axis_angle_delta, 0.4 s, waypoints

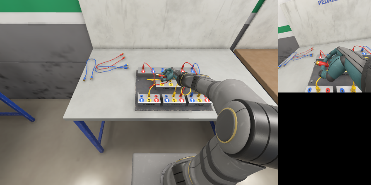R 500 48 205, 23 79 -57, 96 -28 0, 3, tips 13 27 90, 15 47 92, 5 37 53. Base. Head 0 50. Camera 16 159 652, 64 0 -77, 0 -100 0

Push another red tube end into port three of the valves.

position: -0.1 -0.1 -1.0; rotation: -0.01 0.10 0.99 4.9; gripper: 0.0; thumb: 0.2 1.2 -0.6; index: 0.2 -1.0 -0.7; middle: 0.0 0.0 0.0
base: 0.0 0.0 0.0
